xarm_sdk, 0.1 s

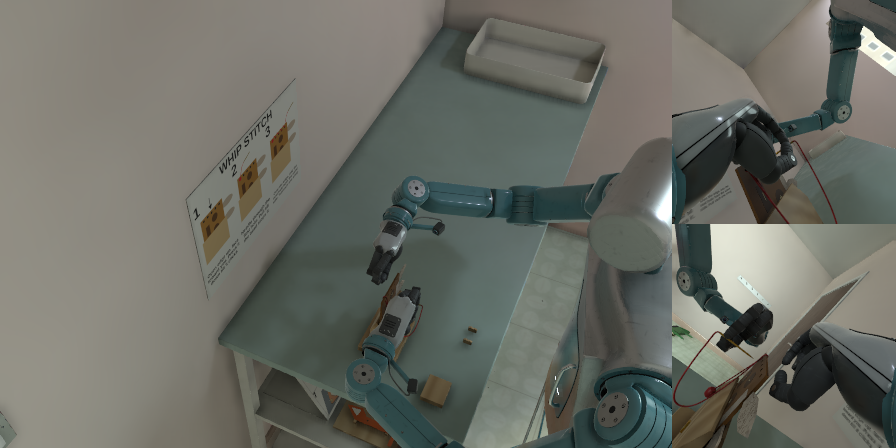R 527 -83 182, 12 66 -74, 13 73 67, 4, tips 17 33 106, 18 61 108, 7 43 74. L 442 -73 168, -20 -85 -49, 5 49 -87, 0, tips 19 -39 106, 19 -51 108, 7 -45 63. Base. Camera 351 828 1339, 19 -66 -72, -96 -27 0
right.set_servo_cartesian([526.5, -82.5, 182.0, 138.0, 0.3, 170.0])
right.set_gripper_position(36)
right.move_thumb(17.4, 33.1, 106.2)
right.move_index(17.9, 61.2, 108.0)
right.move_middle(6.6, 43.1, 74.1)
left.set_servo_cartesian([441.8, -72.9, 167.8, -119.4, -3.0, 168.8])
left.set_gripper_position(0)
left.move_thumb(19.1, -38.8, 106.2)
left.move_index(19.4, -50.6, 107.9)
left.move_middle(6.8, -44.5, 62.7)
base.move(0.0, 0.0, 0.0)

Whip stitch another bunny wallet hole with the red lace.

right.set_servo_cartesian([527.0, -82.4, 179.1, 132.4, 0.4, 170.0])
right.set_gripper_position(35)
right.move_index(17.7, 61.0, 108.0)
right.move_middle(6.6, 43.3, 73.7)
left.set_gripper_position(5)
left.move_thumb(19.0, -44.6, 103.0)
left.move_index(20.3, -46.1, 105.3)
left.move_middle(6.8, -44.6, 62.6)
base.move(0.0, -0.2, 0.0)
